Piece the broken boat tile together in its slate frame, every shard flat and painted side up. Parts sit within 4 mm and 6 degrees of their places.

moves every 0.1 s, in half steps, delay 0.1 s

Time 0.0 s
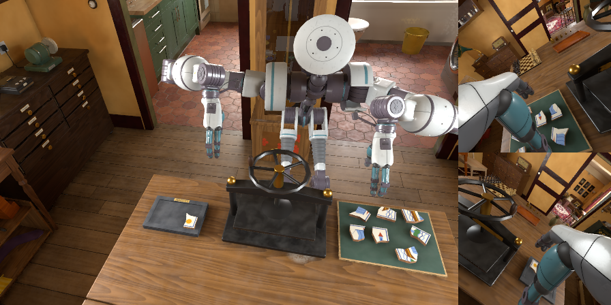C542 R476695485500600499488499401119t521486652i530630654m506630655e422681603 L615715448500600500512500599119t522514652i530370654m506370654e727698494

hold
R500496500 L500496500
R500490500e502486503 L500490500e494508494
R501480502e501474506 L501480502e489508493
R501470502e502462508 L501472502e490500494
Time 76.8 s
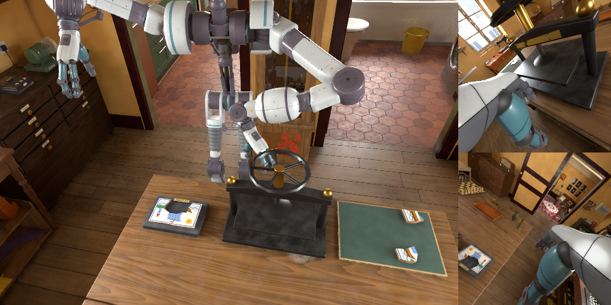C542 R364631497501600499488499401119t521486652i530630654m506630655e322584629 L520749506503600496432505574082t521493653i530391655m506391654e604662517

L634504476502492499500e611456600
L631500466e602456605
L629500460e591458609
L627500452500502500500e578462607
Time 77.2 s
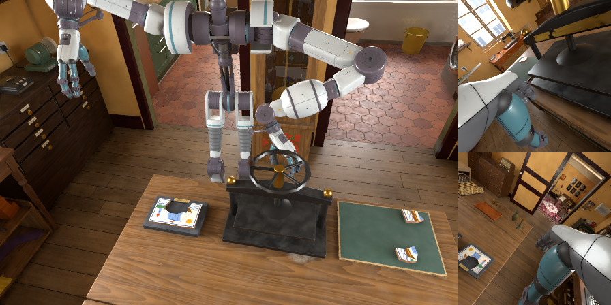C542 R364631497501600499488499401119t521486652i530630654m506630655e322584629 L548750500503600497429504571082t521493653i530391655m506391654e628652537

L623498445e566468603
L621500442500502500500e552476590
L618496432498502501500e540478578
L613498428498504501500e529482562
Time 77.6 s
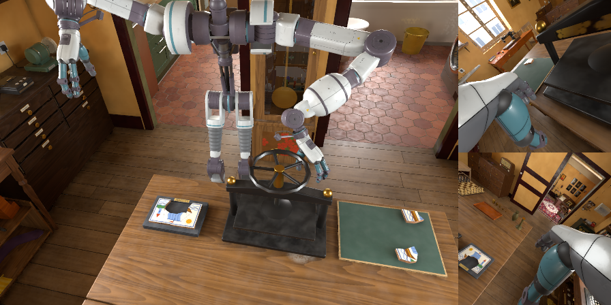C542 R364630497501600499488499401119t521486652i530630654m506630655e322584629 L574750488503600498430504572082t521493653i530390655m506391654e642645559

L610498423
L606498416
L601500412500500500500
L596502406
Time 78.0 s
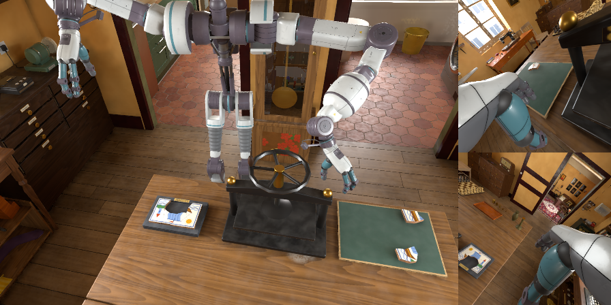C542 R364630497500600499488499401119t521486652i530630654m506630655e322584629 L597750472502600498432503573082t521493653i530390655m506391654e647643568

L593504400498498501500
L585508395498496501500e480498454
L580512391497494499500e473498437
L575514385497492499500e463504424
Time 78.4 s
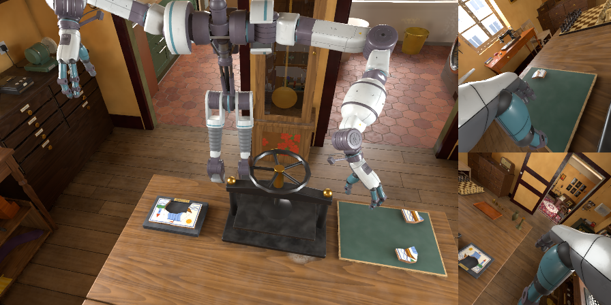C542 R364630497500600499488499401119t521486652i530630654m506630655e322584629 L616751451501600499430502572082t521493653i530390655m506391654e645643564

L570520386499490498500e455514418
L566520381497488499500e445518409
L562528383497486499500e434526402
L558534388499486498500
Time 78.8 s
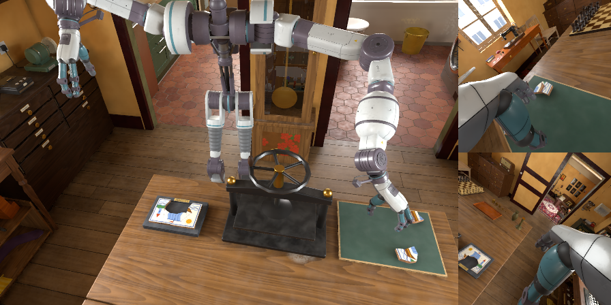C542 R364630497500600499488500401119t521486652i530630654m506630655e322584629 L632756427501600499425501566082t521493653i530390655m506391654e636644547

L550530395499486498500
L539530415497488499500
L528524436496490498500
L516516460
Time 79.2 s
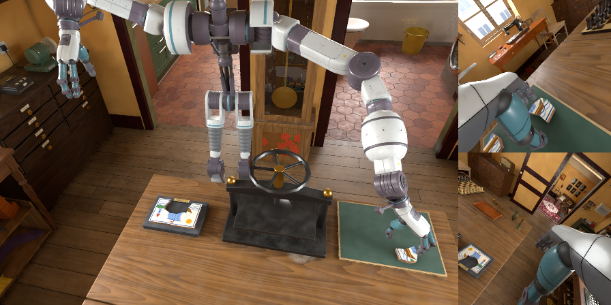C542 R364631496500600500488500401119t521486652i530630654m506630655e322584629 L643762407500600500419500559082t521493653i530390655m506390654e620653528

hold
hold
hold
hold
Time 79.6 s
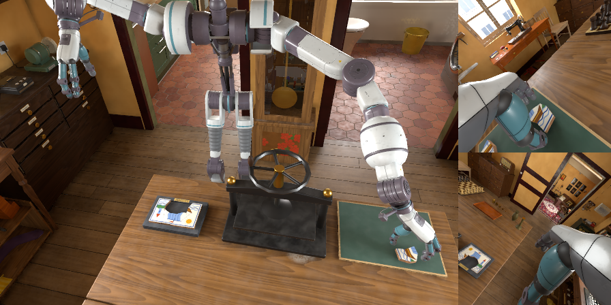C542 R364630497500600499488499401119t521486652i530630654m506630655e322584629 L644763404501600499418502558082t521493653i530390655m506390654e614657524

hold
hold
L496502498
hold
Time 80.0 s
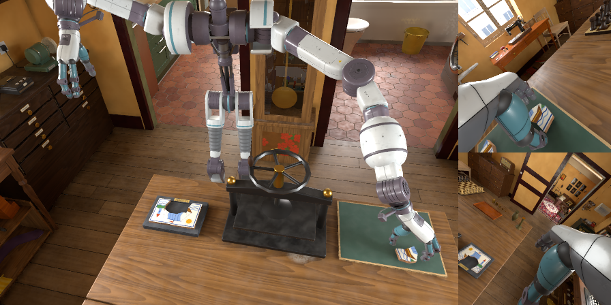C542 R364631496500600500488500401119t521486652i530630654m506630655e322584629 L644763404502600499418502558082t521493653i530390655m506390654e614657524

hold
hold
L500512500i500501500m500501500
L502524499503498501500t500498500m500502500
L500530500t500496500m500501500
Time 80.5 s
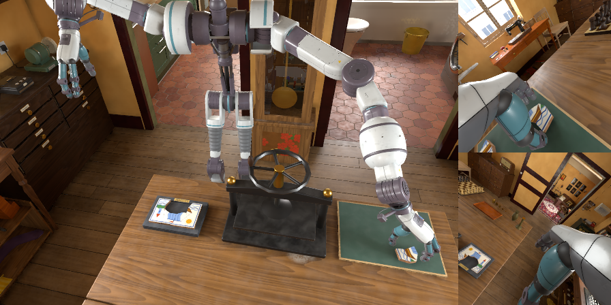C542 R364630497500600499488499401119t521486652i530630654m506630655e322584629 L644764403501600499418502558082t521493653i530391655m506391654e613658523

L499524498t501492500i500502500m500501500
L499514498t500497500i500503500m500503500e490504494
L500508500t500496500i500506500m500506500
Lt500496500
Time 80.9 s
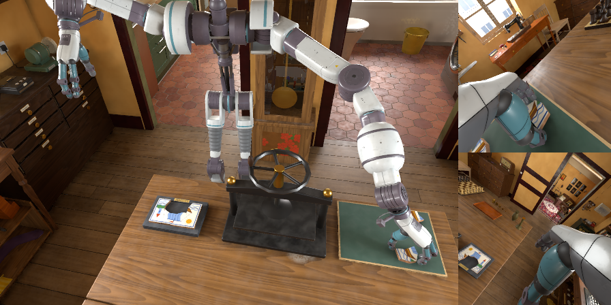C542 R364631496500600500488500401119t521486652i530630654m506630655e322584629 L644769403501600500418501557074t522487653i530393655m506392654e610661521

Li500505500m500505500
Lt500501500i500499500m500505500
Lt500498500i500502500m500501500
Lt500493500i500504500
Lt500488500i499507500m500501500
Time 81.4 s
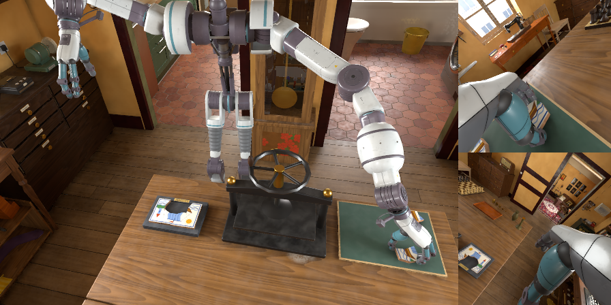C542 R364630497500600499488500401119t521486652i530630654m506630655e322584629 L644770403501600500418501557068t522486653i530397655m506398655e610661521

L503498501
Lt501489499i500507499m500504499
Li500508499m500505499
hold
hold
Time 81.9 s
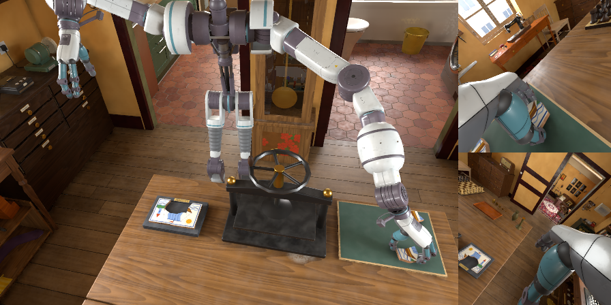C542 R364630497500600499488500401119t521486652i530630654m506630655e322584629 L644769403501600500418501557066t521485653i530397654m506398654e610661521

L500488500
L499480503
L494474513500502500500
L485474530
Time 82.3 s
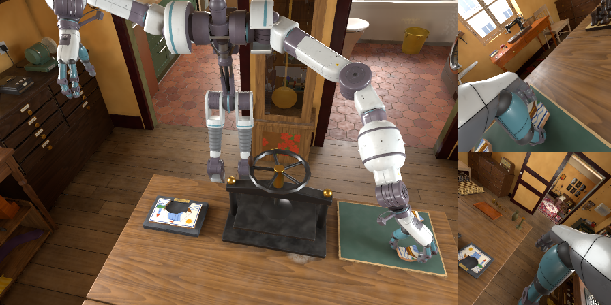C542 R364630496500600499488500401119t521486652i530630654m506630655e322584629 L644767404501600500418501557066t521485653i530397654m506399654e611660522

L472464555500504500500
L457452578500506500500e581438573
L446446598501508502500e583440584
L438450609501508502500e576452592
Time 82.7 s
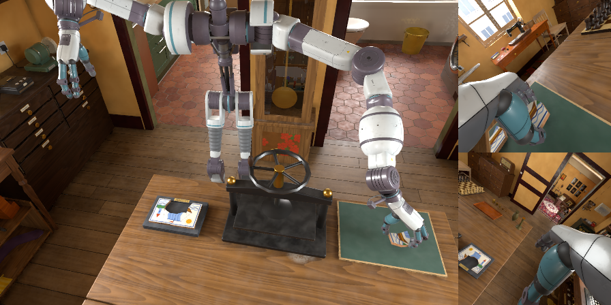C542 R364631496501600500488500401119t521486652i530630654m506630655e322584629 L637758416502600499420503560066t522485653i530397654m506399654e624650532

L436456613502508503500
L430468614504506502500
L426476612504506502500
L420482609
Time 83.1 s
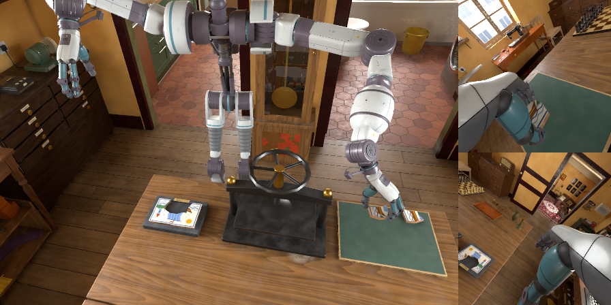C542 R364631497501600500488500401119t521486652i530630654m506630655e322584629 L623750440502600498423503564066t522485653i530397654m506399654e639643552

L417486608504504502500e527492556
L411492607e520492542
L407496602
L403498595503502501500
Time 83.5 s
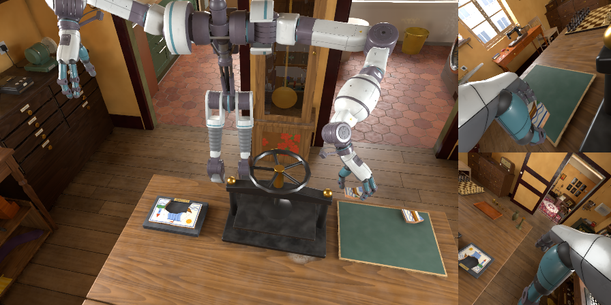C542 R364631497501600500488500401119t521486652i530630654m506630655e322584629 L606747463502600498425502566066t521485653i530397654m506399654e645641565

L398504591
L392506585504502500500
L385506578e482506457
L382506572503502501500e472506440
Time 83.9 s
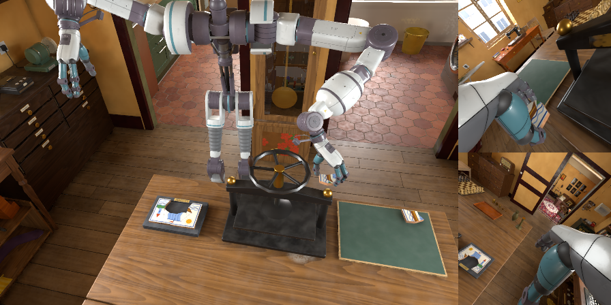C542 R364630497500600500488500401119t521486652i530630654m506630655e322584629 L584746482502600498425502566066t521485653i530397654m506399654e646643566

L376508565e462512422
L373508560504504500500e450520409
L370506552504506500500e438524400
L369506545503508501500e425528393
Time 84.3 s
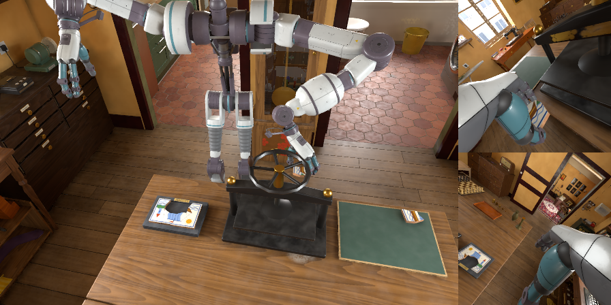C542 R364630497500600500488500401119t521486652i530630654m506630655e322584629 L558747495502600498427502568066t521485653i530397654m506399654e638646551

L366508540503512501500e414532390
L364504532502516499500e404534394
L363502526502520499500e396534400
L364502521503526501500e390530409
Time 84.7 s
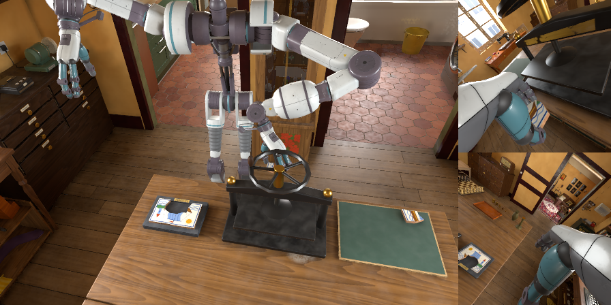C542 R364630496500600500488500401119t521486652i530630654m506630655e322584629 L530748503502600498433502575066t521485653i530397654m506399654e621652529

L365506513503532501500e390524418
L364502504501536502500e391516427
L363500494501542502500e395506438
L365504486501546502500e400498447
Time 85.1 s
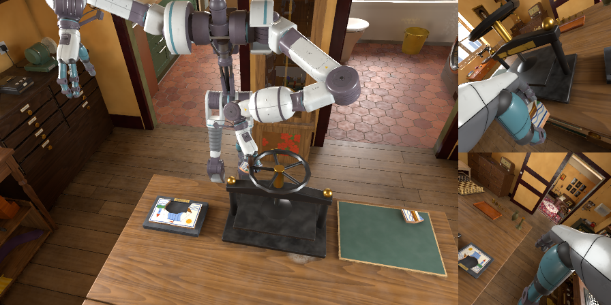C542 R364630496500600500488500401119t521486652i530630654m506630655e322584629 L502749505501600499453501588066t522485653i530397654m506399654e597657511

L367504473499550503500e410488455
L371508464499554503500e419482464
L375510452501556502500e430478471
L378510441501558502500e439476475
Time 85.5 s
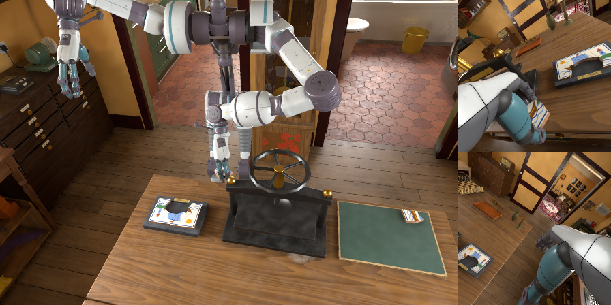C542 R364630497500600500488500401119t521486652i530630654m506630655e322584629 L473750500502600499489501599066t522485653i530397654m506399654e576656500

L383514433500558504500e447476480
L386518427500558504500e449478483
L391518422500560504500e448480486
L392520421499560505500e445484488
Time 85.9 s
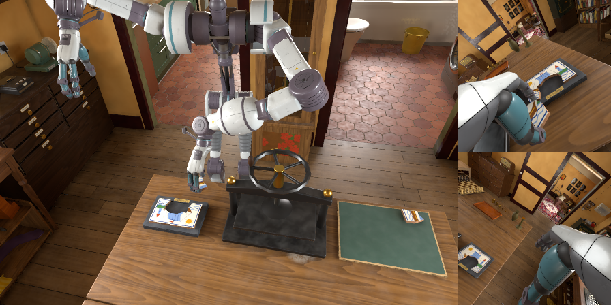C542 R364630497500600499488500401119t521486652i530630654m506630655e322584629 L448754486502600500530500595066t522485653i530397654m506399654e561651495

L400524423499556505500e441488490
L411522429499550505500e439488491
L430518443500540504500
L452514461500528504500
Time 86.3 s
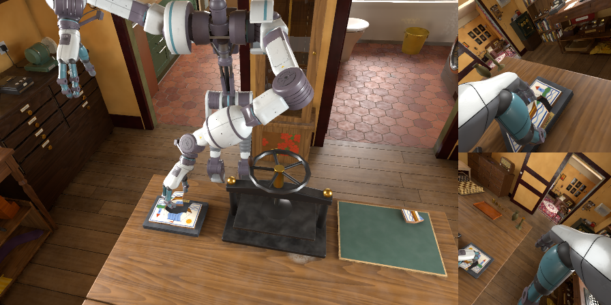C542 R364631496500600500488500401119t521486652i530630654m506630655e322583629 L427759472500600500565500576066t522485653i530397654m506399654e547647492

L477506476499514503500
hold
hold
L503498498499500503500
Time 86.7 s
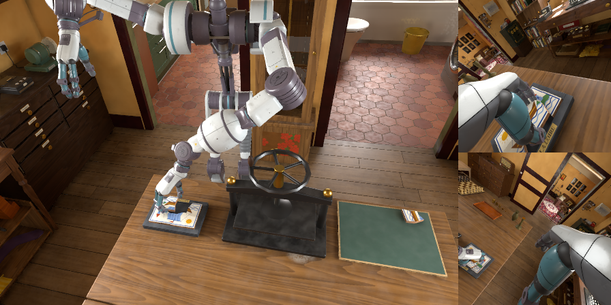C542 R364630497500600499488500401119t521486652i530630654m506630655e322584629 L423761468500600500571500570066t522485653i530397654m506399654e540646492

L502500499
hold
hold
L500506500499498498500
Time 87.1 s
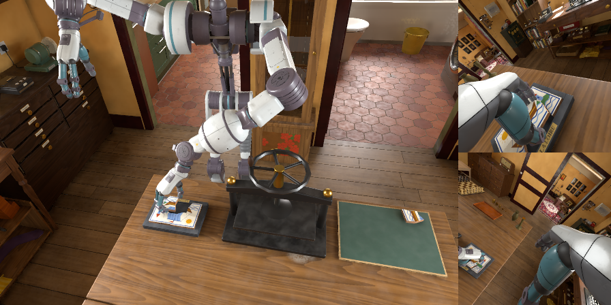C542 R364631496500600500488500401119t521486652i530630654m506630655e322584629 L423761468499600500572501570066t522485653i530397654m506399654e541646492

L501512502500498496500
L502512503t500489499i500507500
L501506502499500498500
L501506502495500503500
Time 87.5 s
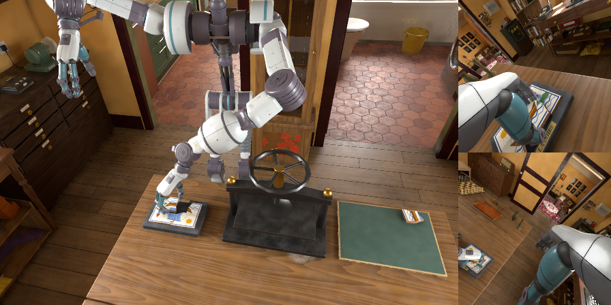C542 R364630497500600499488500401119t521486652i530630654m506630655e322584629 L423763468501600499571500571066t521485653i530397654m506399654e540647492

L502504503491500508500
L505504504488500511500
L505504501490500510500
L504504502494500506500e516518504
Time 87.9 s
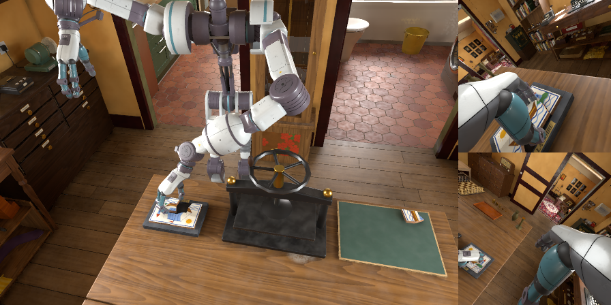C542 R364631497500600499488500401119t521486652i530630654m506630655e322584629 L423764468495600493571508570066t521485653i530397655m506399654e545653493

Le505502501
hold
hold
L497498499
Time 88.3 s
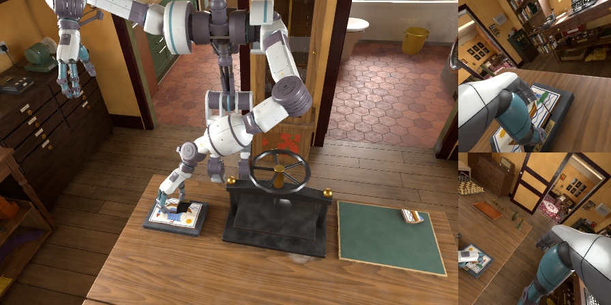C542 R364631497500600499488500401119t521486652i530630654m506630655e322584629 L423764469494599491570511570066t521485653i530397655m506399654e547655493

L496498500t500492500i500505500m500503500
L497500499t500497500i500502500m500501500
L500504500t500501500i500499500m500499500
L500502500
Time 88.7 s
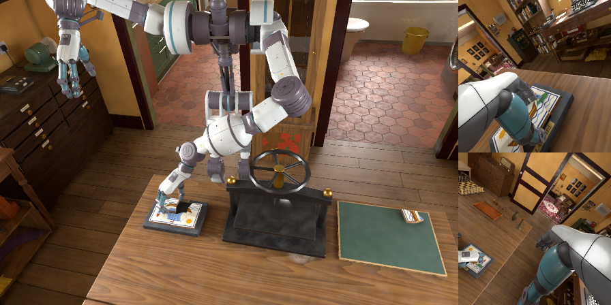C542 R364630497500600499488500401119t521486652i530630654m506630655e322584629 L423764468494599491570511570068t521486653i530397655m506398655e546655493

Lt500501500i500499500m500499500
Li500499500m500499500
Lt500504500i500497500m500497500
Lt500504500i500496500m500496500
Li500498500
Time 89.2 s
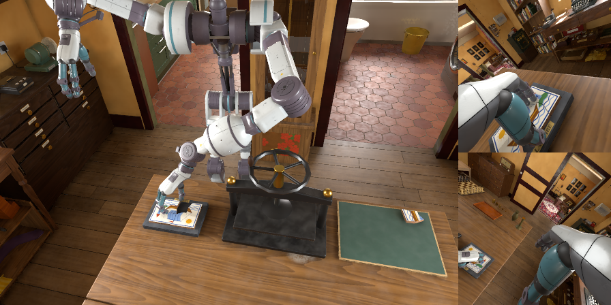C542 R364630497500600499488500401119t521486652i530630654m506630655e322584629 L423764469494599491570511570071t521488653i530395655m505396655e546655493

hold
L500496500
L500490500t501499500
L508482502500496500500
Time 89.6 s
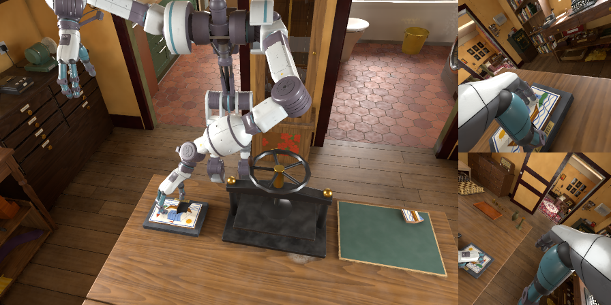C542 R364631497500600500488500401119t521486652i530630654m506630655e322584629 L423764469494599491570511570077t521490653i530393655m505393655e546655493

L521480509500490500500t501495500i500503500m500501500
L545470522500478500500t500498500i500502500m500502500e541490504
L572456532500466500500t500498500m500501500e560486507
L593444541502458499500t500495500i500504500m500503500e570482510
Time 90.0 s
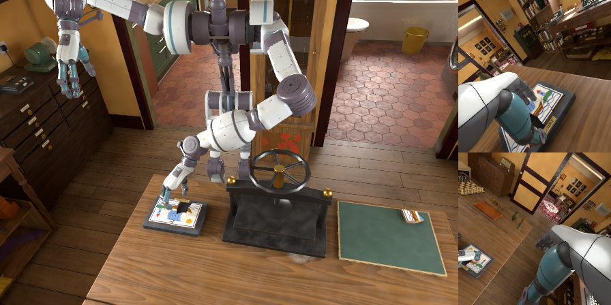C542 R364631496501600500488500401119t521486652i530630654m506630655e322584629 L430758471495599491562511578072t522487653i530395655m505394655e551654494

L606442547502452499500t500501500i500501500m500501500e574484513
L612446551502450499500e572486516
L616448549502450496500e568486518
L618452545502448496500e568488521
